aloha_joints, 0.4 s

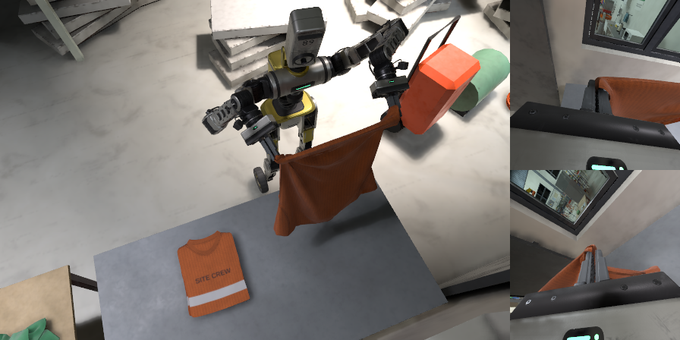R joints 118 51 -56 79 76 -80 -126, 544 -317 1512, 92 19 -34, -4 -82 -57, 4. L joints 155 29 -114 84 -87 56 -129, 545 120 1511, 93 -13 -33, -14 -99 0, 3. Torso joints 484. Base. Camera 1018 -526 2430, -44 13 -89, 35 94 -4
[2.698, 0.503, -1.993, 1.461, -1.526, 0.985, -2.244, 0.02, 2.054, 0.890, -0.985, 1.375, 1.326, -1.395, -2.207, 0.04, 0.484, 0.000, 0.000, 0.000]

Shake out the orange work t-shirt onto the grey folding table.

[2.675, 0.550, -1.914, 1.532, -1.587, 1.056, -2.201, 0.00, 2.046, 0.930, -0.972, 1.441, 1.341, -1.418, -2.171, 0.00, 0.484, 0.000, 0.000, 0.000]
